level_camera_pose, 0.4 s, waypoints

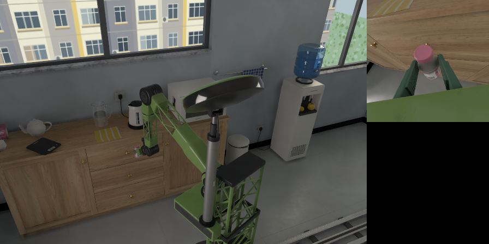R -361 1411 1934, -58 50 64, 74 0 67, 45. Base. Camera 1568, 1 51 86, 100 -1 0
R410853733442550564574500567045 B500500500

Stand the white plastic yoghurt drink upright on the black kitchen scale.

R410852733442550564574500567039 B539605524
